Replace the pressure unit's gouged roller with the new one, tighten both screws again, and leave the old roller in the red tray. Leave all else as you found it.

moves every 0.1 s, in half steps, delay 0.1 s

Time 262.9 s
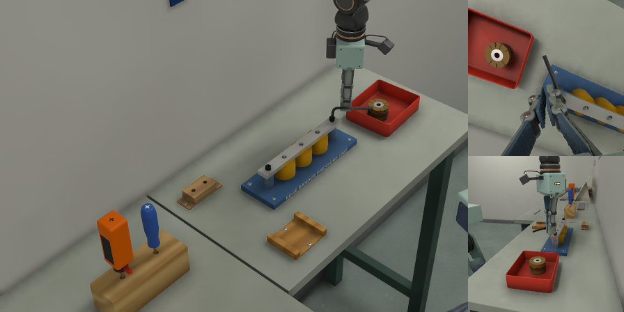C541 R554776611499600500491500400004e609654567

R440500439
R418500474
R417502519
R433502555
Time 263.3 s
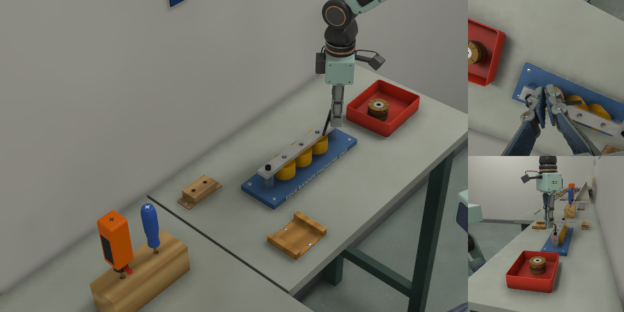C541 R543776598500600500491500400004e604654562

R472502579
R513500587
R555498567
R580498536
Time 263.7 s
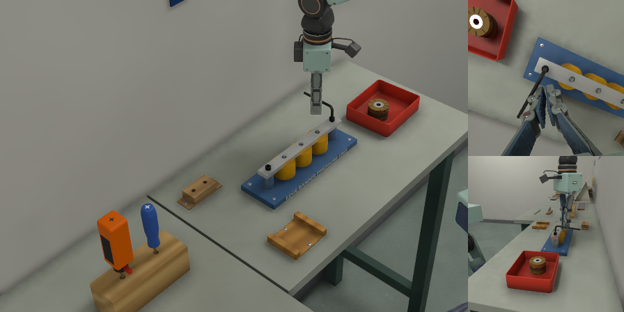C541 R536776613500600499491499400004e599662571

R585498491
R571500451
R536500422
R497500410
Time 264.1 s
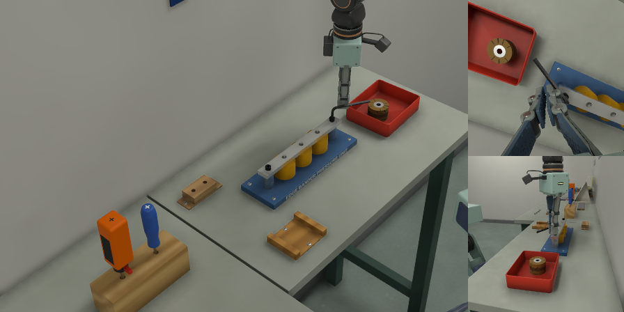C541 R553776613499600500491500400004e609655568

R454500428
R425500455
R416502501
R422502540
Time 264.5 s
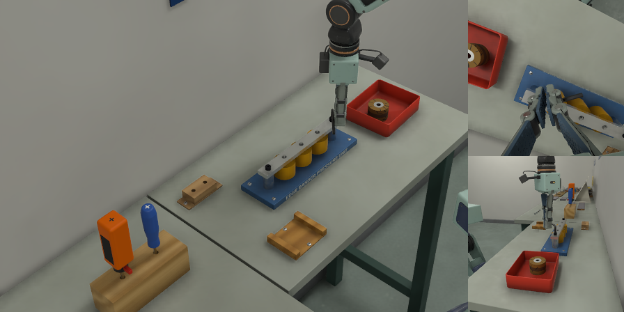C541 R545776598500600500491500400004e605653562

R454500572
R493500588
R540500578
R571500554
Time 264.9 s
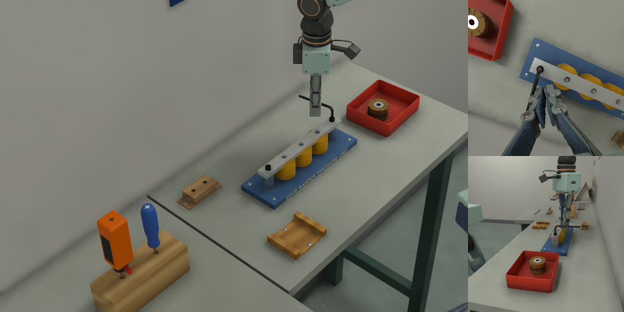C541 R535776611500600499491499400004e598662570

R586498511
R582498468
R553500433
R517500414
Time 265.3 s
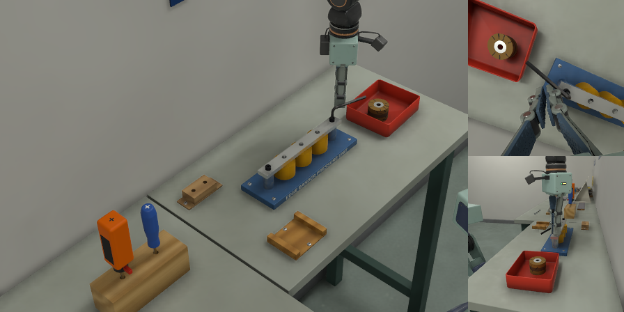C541 R551776615499600500491500400004e608656569

R471500417
R437500438
R424502474
R431502505
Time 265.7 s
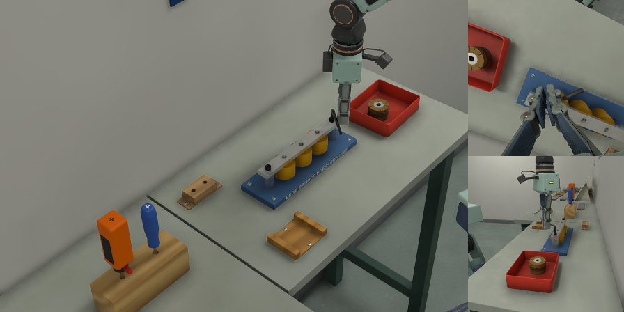C541 R547776598499600500491500400004e607652562

R447500524
R465500529
R480500522
R488496514
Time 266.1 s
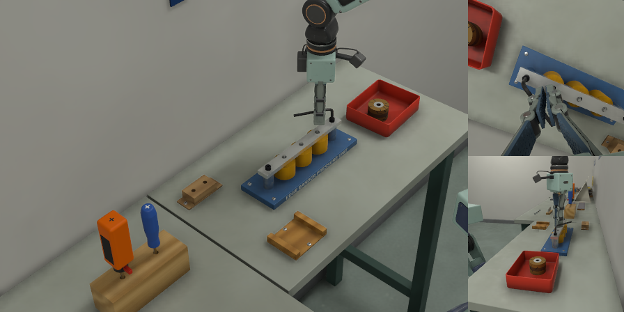C541 R535776601500600500491500400004e599658566

R481486505
R472474500
R481470505
R495474517500500500518
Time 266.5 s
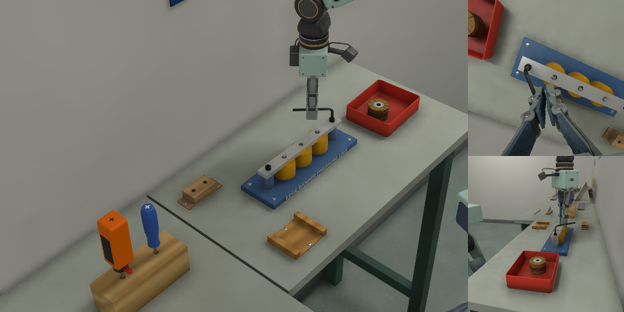C541 R531773603500600500491500400004e598659566

R503486529
R503496531
R501502520
hold
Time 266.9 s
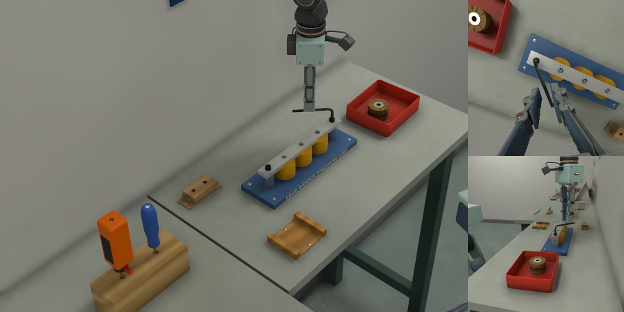C541 R531769608500600499491499400022e598660568

hold
hold
hold
hold
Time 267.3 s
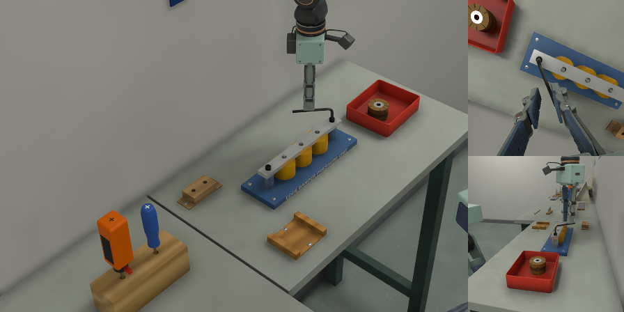C541 R531770609500600500491499400022e598661568

hold
hold
hold
hold
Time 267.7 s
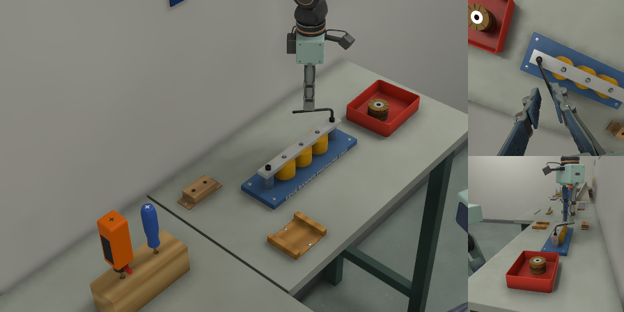C541 R531770609500600500491500400022e598661568

R501500498500498500500
R499504497500494500500
R500510496500492500500
R500516496500492500500
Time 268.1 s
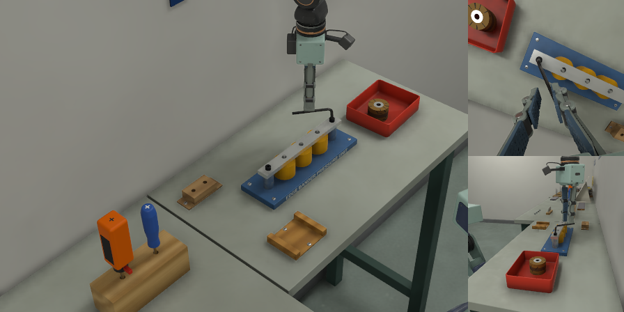C541 R531770609500600500493500400022e598661568

R501520498
R500520500
R500514500
R500508500
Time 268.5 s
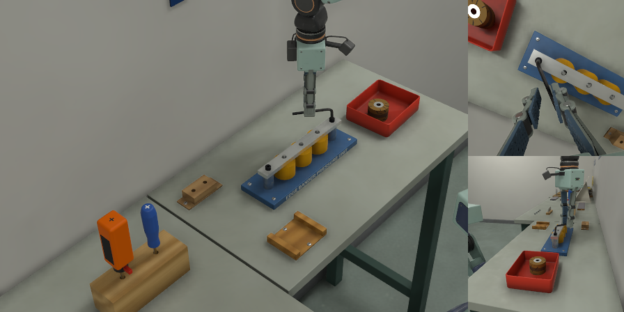C541 R531774608500600500497500400022e597662569

R500504500
hold
R500502500500500500478
hold
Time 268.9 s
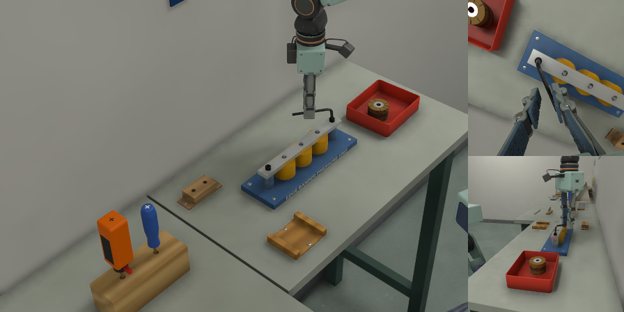C541 R531775608500600500497500400022e597662570

R500500500
hold
hold
hold
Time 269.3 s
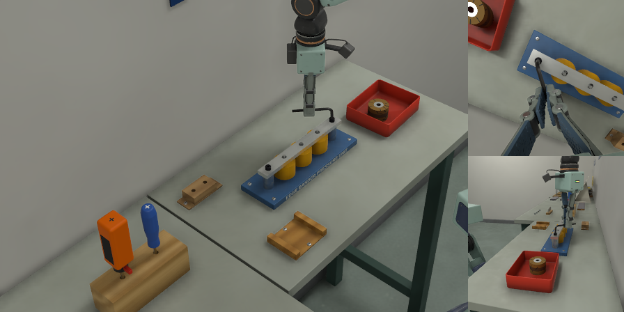C541 R531775608500600500497500400005e597662570

hold
R501498503501504503500
R503496503500508506500
R503496508501516509500
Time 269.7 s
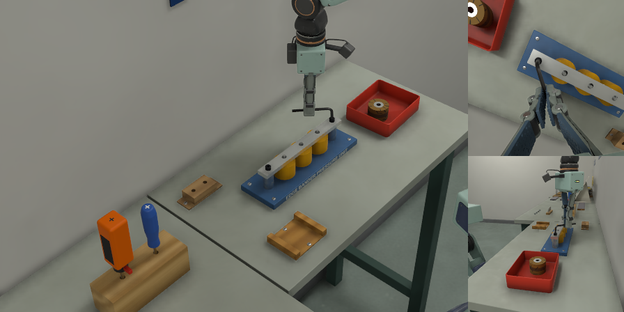C541 R531775608499600500496500400004e597662569

R504496510501524509500
R506498513501530507500
R505498515501532503500
R505500515502534501500
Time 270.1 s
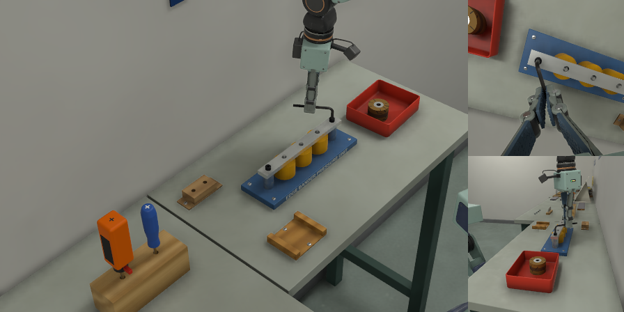C541 R532774611492600501476499403004e600659568

R505500515500534500500
R507500516500536500500
R507500514500536500500
R509500514500536500500
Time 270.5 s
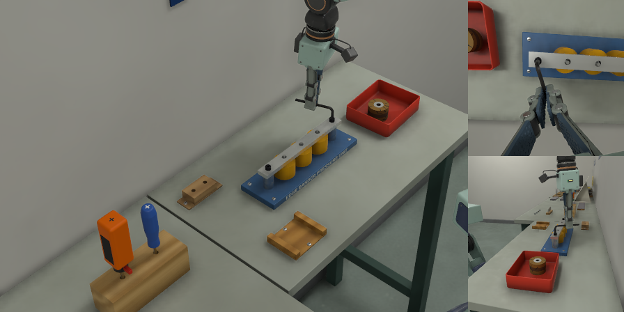C541 R533774613493600503455499411004e599659567

R509500514500536500500
R510500513500536500500
R512500513502536501500
R513500512502536501500
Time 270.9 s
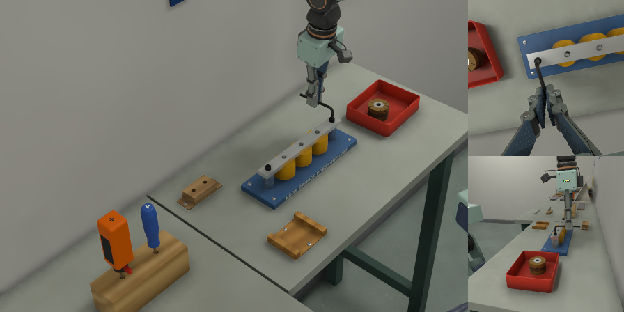C541 R535774616494600504434499425004e598659566

R513500512500536500500
R513500510500534500500
R513500510501530498500
R510500506501526498500
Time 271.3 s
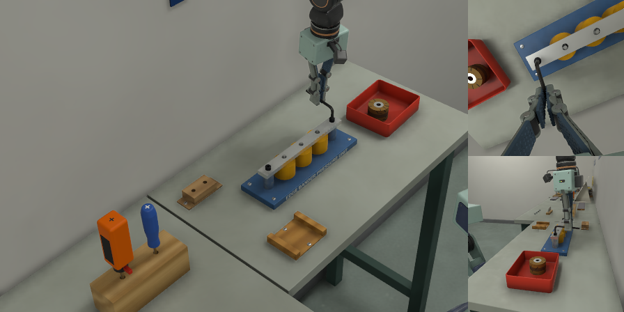C541 R537774618495600506418499443004e597659565

R510500506500522500500
R509500506500516500500
R507500503500512500500
hold
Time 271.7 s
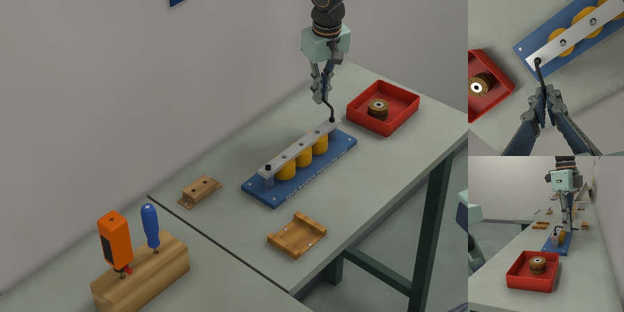C541 R538774619496600506411499455004e597659564

R504500501
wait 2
R504500501500502500500
R502500501500500500500
R500500500500496500500
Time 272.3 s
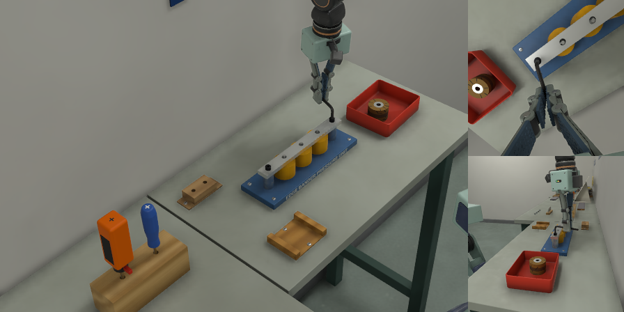C541 R538774619496600507410499456004e597659564

R498500499500490500500
R496498499500486500500
R494498498500486500500
R496498499500490500500
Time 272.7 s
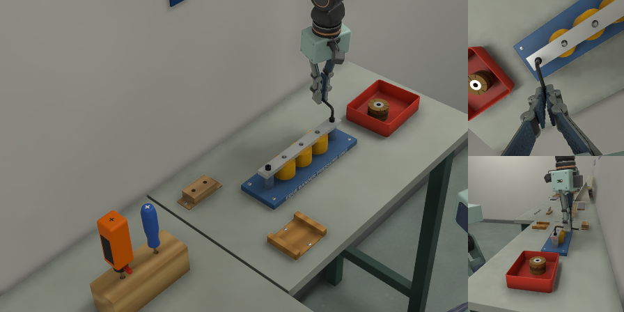C541 R538774619496600506414499450004e597659565

R498500499500494500500
R498500499
R498500499500498500510
hold
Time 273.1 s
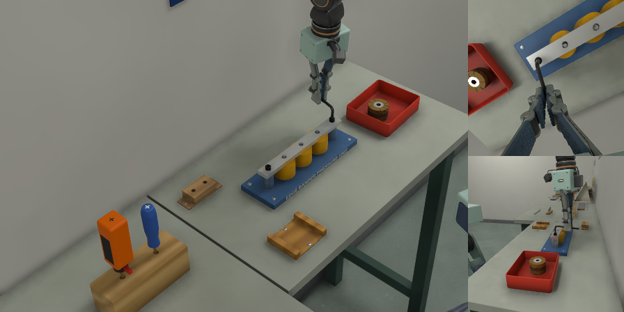C541 R537774619495600506416499446004e597659565

hold
hold
hold
R502498501497500503500
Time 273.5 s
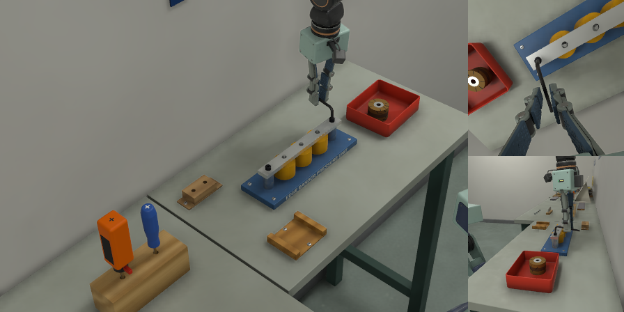C541 R537774618495600506416499446016e597659565

R502494501493498506500
R503490503487498512500
R502486505481498516500
R503490508475496520500
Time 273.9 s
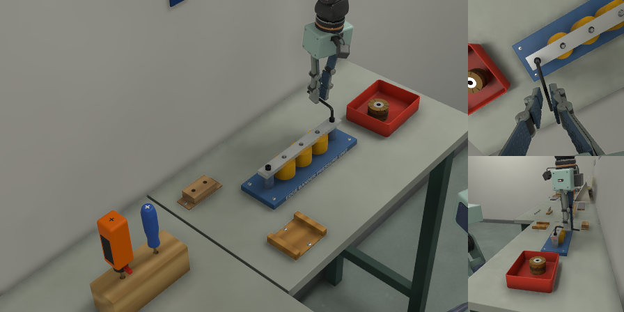C541 R538772619489599499417490445016e600659567

R503496508472496521500
R503502508471496523500
R504504506471496523500
R504504506471496523500
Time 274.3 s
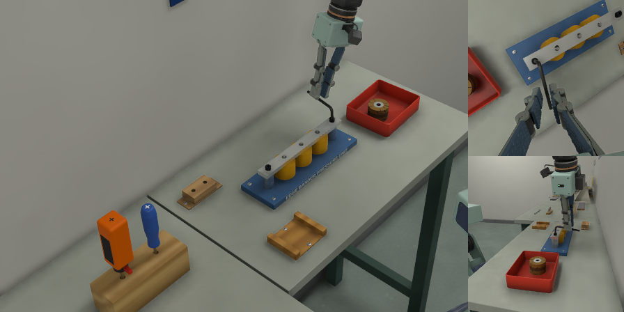C541 R538772620474594479422467447016e607662578

R504504506471496523500
R504504506474496522500
R506504507474496522500
R506504507474496522500
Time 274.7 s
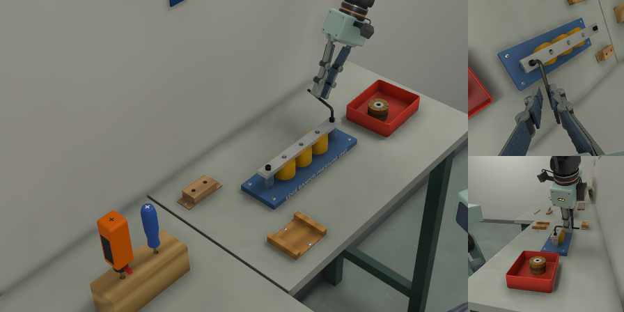C541 R539773622460582460431444454016e614670590

R505504509471496523500
R503504508471496523500
R505506509474496522500
R506504507475496520500
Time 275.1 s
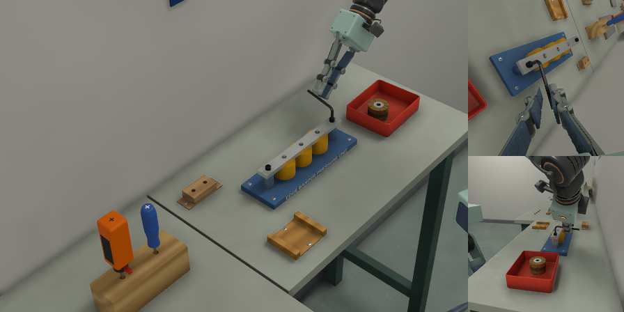C541 R540773624450564442443425466016e620683601

R505502504475498518500
R503504503481498514500
R501502503489498511500
hold
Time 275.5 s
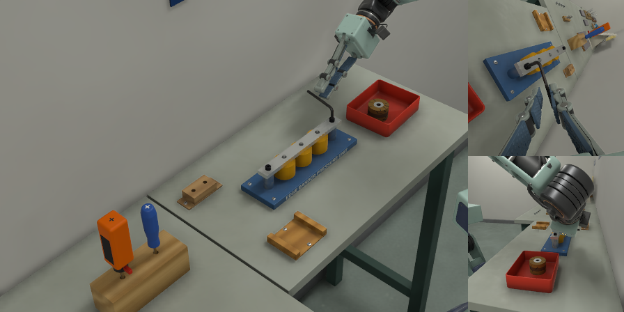C541 R541774625444548432454414477016e623697608

R502502501
hold
hold
hold
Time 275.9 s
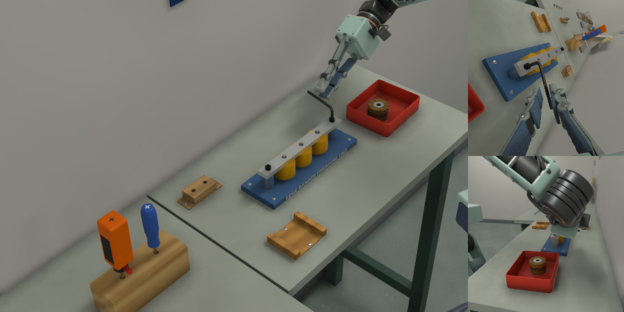C541 R541774625444547432455414478016e623699609

hold
hold
hold
hold
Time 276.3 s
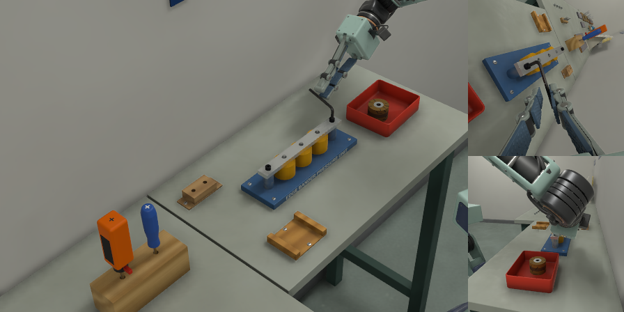C541 R541774625444547432455414478016e623699609

R497502497
R494504493
R490506487
R488508487
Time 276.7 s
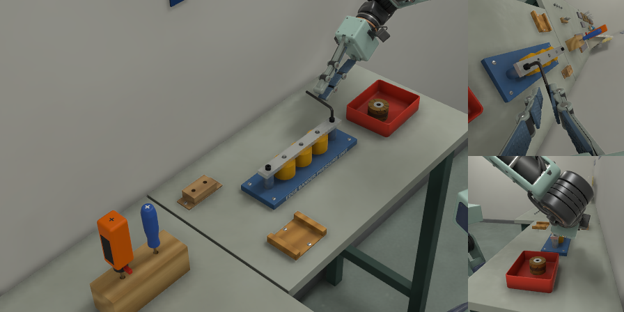C541 R540775624444547432455414478016e623698609

R492508488
R494506493
R497502497
hold
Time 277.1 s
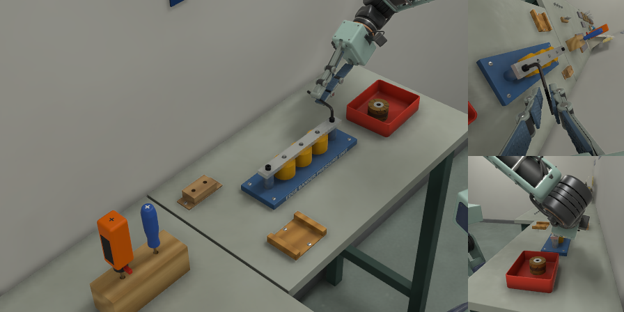C541 R539776622444547432455414478016e622698608

hold
R500500500500500500484
hold
hold
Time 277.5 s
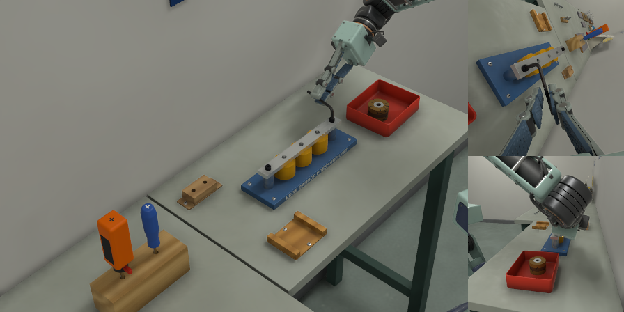C541 R538776621444547432455414478009e622698608

hold
hold
hold
hold
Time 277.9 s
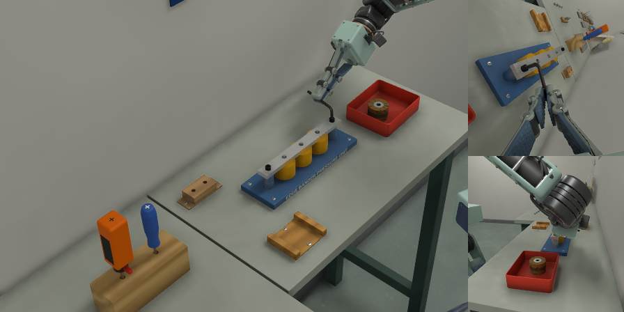C541 R538776621444547432455414478005e622698608

R502500501502500501500
R503498499504500501500
R503494497507502503500
R503490497509500506500
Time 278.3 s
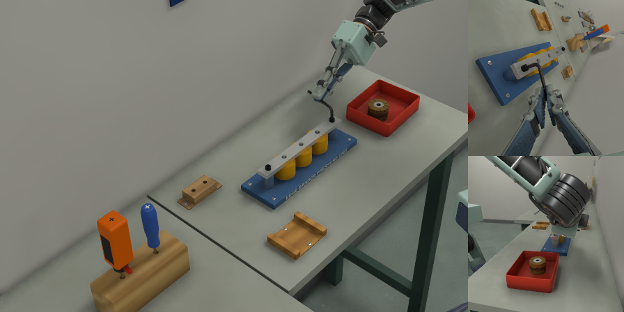C541 R538776621443548433456414476005e623697608

R501480496507498503500
R500470496506494500500
R498464488512488498500
R496466479519484497500
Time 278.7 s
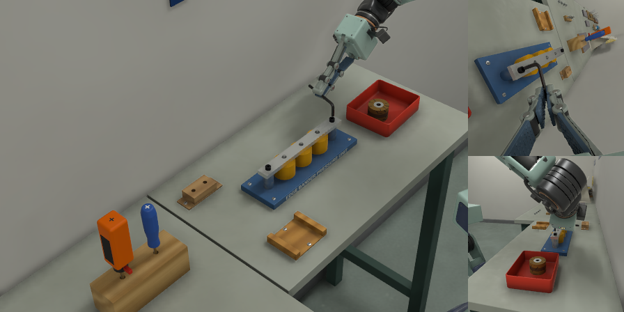C541 R539770620445552435458415467005e624690605

R493476463524480494500
R492488449528476494500
R489496442528474494500
R490498440528476494500
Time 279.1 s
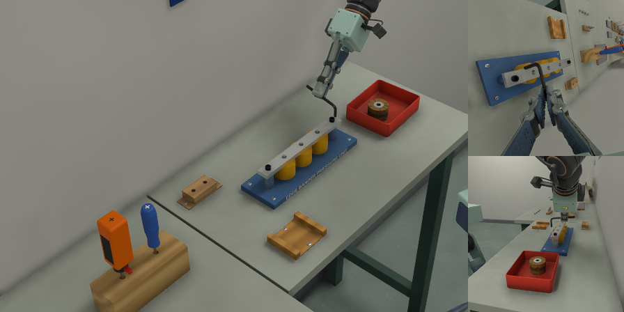C541 R537767611456565438462424447005e621680599

R490500440528476494500
R491500441528476494500
R489500442528476494500
R489498442528476494500
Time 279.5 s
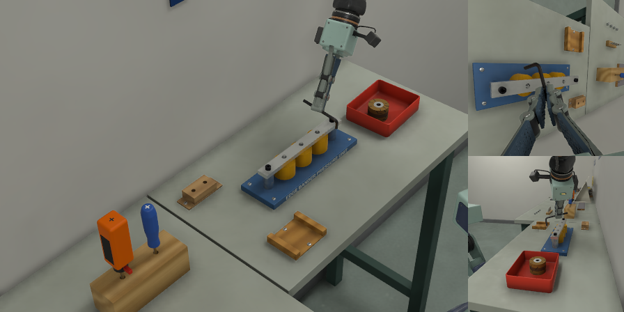C541 R535767598470579447471439426005e616669589

R489498442526476493500
R490500440528476494500
R490500440528476494500
R490498440528476494500
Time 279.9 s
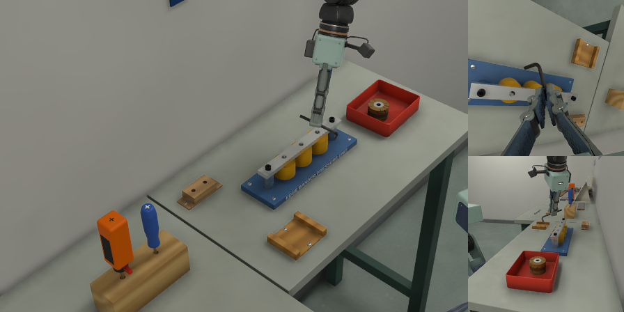C541 R533767585482590461484458411005e611659576

R491498442527476496500
R489500442527476496500
R489500442528476494500
R489500442528476494500
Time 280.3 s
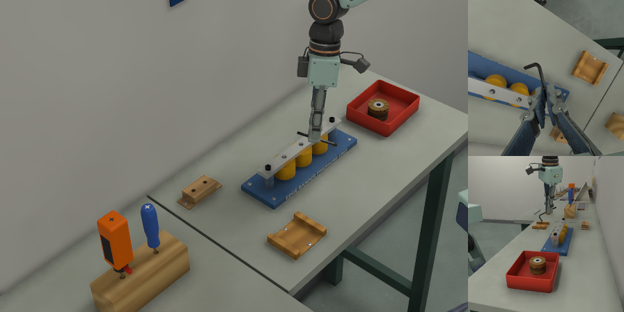C541 R531767572491597478500478402005e608653563

R489500442528476494500
R489502442528476494500
R489512442527476496500
R489522442526476500500
